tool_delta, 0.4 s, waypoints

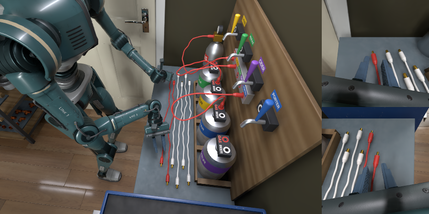R 9 785 380, 17 74 -65, -97 0 -25, 28. L 64 782 927, 37 52 77, 90 0 -43, 28. Base. Camera 839, 1 78 63, 100 -2 0

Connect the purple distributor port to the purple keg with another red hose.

R506503549500500500500 L488503547499500499500 B500500500
